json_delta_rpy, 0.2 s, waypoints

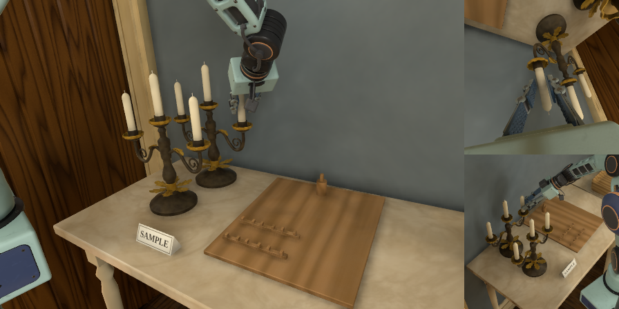R 627 53 249, 41 68 -61, -85 52 0, 30. Camera 74 -523 428, 61 70 -37, 73 -68 -8

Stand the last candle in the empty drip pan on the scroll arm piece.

{"arm": {"position": {"x": 0.4, "y": 0.0, "z": 0.9}, "rotation": {"roll": -0.1, "pitch": 0.0, "yaw": 0.0}, "grip": 0.27}}
